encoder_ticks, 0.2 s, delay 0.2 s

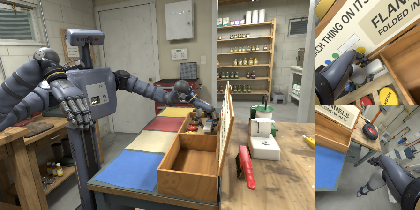R joints 65 65 -28 122 -108 104 -138, 469 -318 247, 0 0 -100, 100 0 0, 96, tips 15 -12 123, 21 106 124, 4 106 125, -13 107 122, -28 104 102. L joints 59 30 -47 92 23 -93 57, 662 209 90, 10 3 -99, -93 -34 -10, 31, tips 15 -23 124, 23 -69 125, 6 -69 125, -10 -43 56, -22 -42 51. Torso joints 672. Base. Camera 1039 -618 432, -61 75 -25, 78 62 -7
2787,2783,1732,3432,820,3227,476,96,15,-12,123,21,106,124,4,106,125,-13,107,122,-28,104,102,2721,2387,1510,3098,2315,991,2694,31,15,-23,124,23,-69,125,6,-69,125,-10,-43,56,-22,-42,51,672,0,0,2048

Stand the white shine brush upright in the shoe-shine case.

2787,2783,1732,3432,820,3227,476,96,15,-12,123,21,106,124,4,106,125,-13,107,122,-28,104,102,2709,2388,1507,3098,2308,1002,2699,17,16,-40,120,22,-62,123,6,-62,122,-11,-43,56,-22,-42,51,672,0,0,2048
